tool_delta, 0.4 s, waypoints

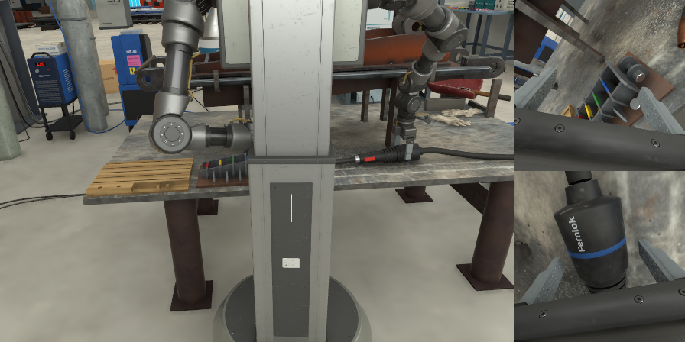R 573 623 1498, 6 99 12, 8 12 -99, 100. L -15 486 1308, 2 38 92, 45 82 -35, 110. Base. Camera 678, -1 42 91, 100 4 0

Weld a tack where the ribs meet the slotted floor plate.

R500500525500500500460 L500500500 B500500500
